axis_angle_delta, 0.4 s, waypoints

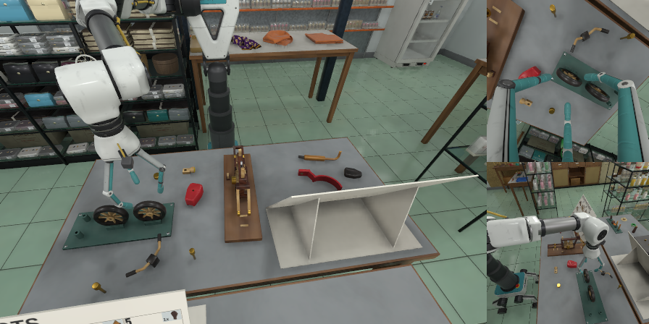R 757 -246 951, 0 0 -100, -1 -100 0, 78, tips 0 -46 200, 39 23 199, -39 22 199. Base. Camera 1153 -29 1411, -71 10 -69, 14 99 0

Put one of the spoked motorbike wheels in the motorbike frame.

position: 0.0 0.0 -5.4; rotation: -0.20 -0.20 0.96 0.9; gripper: 7.8; thumb: 0.0 0.1 -0.1; index: 0.0 0.0 0.0; middle: 0.0 0.0 0.0
base: 0.0 0.0 0.0
